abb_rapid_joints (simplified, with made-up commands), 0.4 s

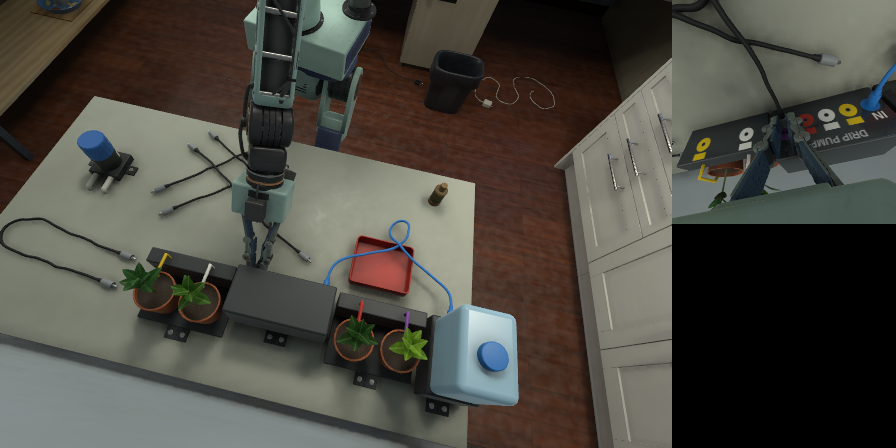R joints -30 41 -12 109 -9 0 23, 611 186 59, 52 8 -85, -16 99 -1, 12. Torso joints 372. Base. Camera 789 371 703, -45 -10 -89, -37 93 8
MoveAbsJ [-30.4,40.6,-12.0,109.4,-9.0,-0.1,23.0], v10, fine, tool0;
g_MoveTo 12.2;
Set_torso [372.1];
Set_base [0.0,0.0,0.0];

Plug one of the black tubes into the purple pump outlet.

MoveAbsJ [-30.4,40.6,-11.8,109.1,-9.0,0.5,23.0], v10, fine, tool0;
g_MoveTo 24.4;
